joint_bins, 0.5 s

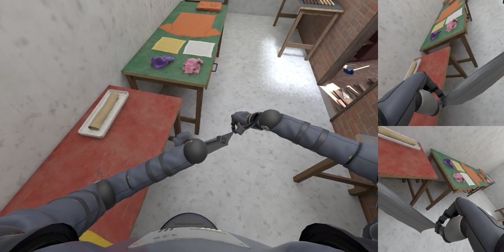R joints 45 55 -68 105 42 -46 32, 530 -216 1009, 2 1 -100, 91 41 2, 0, tips 14 37 124, 18 48 125, 6 45 63, -10 43 56, -22 42 51. L joints 26 9 -64 109 -11 -107 78, 430 5 1010, 1 1 -100, -94 -35 -2, 0, tips 13 -39 124, 17 -49 125, 7 -45 63, -10 -43 56, -22 -41 51. Torso joints 905. Base. Head 0 54. Camera 124 -1 1607, 58 0 -81, 0 -100 0

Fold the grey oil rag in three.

128 128 128 128 129 128 127 0 128 128 128 128 128 128 128 128 128 128 128 128 128 128 128 128 128 128 128 128 127 128 0 128 128 128 128 128 128 128 128 128 128 128 128 128 128 128 128 114 126 174 128 128
